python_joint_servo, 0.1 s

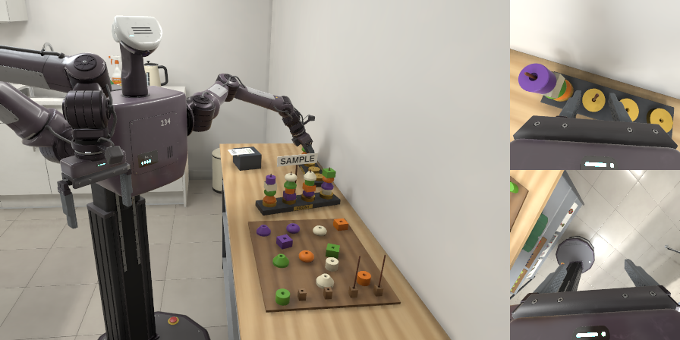R joints 9 137 19 129 -74 53 141, 332 -292 318, 0 0 -100, 0 -100 0, 110. L joints 72 120 -101 67 -35 11 -74, 149 876 88, 29 46 -84, 85 -53 0, 51. Torso joints 729. Base. Camera 993 -640 702, -57 73 -38, 78 62 3
right.servo_j([0.157, 2.395, 0.328, 2.245, -1.290, 0.919, 2.462])
right.gripper.move(0.110)
left.servo_j([1.263, 2.087, -1.758, 1.166, -0.615, 0.188, -1.286])
left.gripper.move(0.051)
torso.move(0.729)
base.move(0.000, 0.000, 0.000)

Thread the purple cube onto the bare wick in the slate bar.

right.servo_j([0.159, 2.394, 0.327, 2.244, -1.291, 0.920, 2.460])
left.servo_j([1.220, 2.168, -1.623, 1.262, -0.715, 0.169, -1.304])
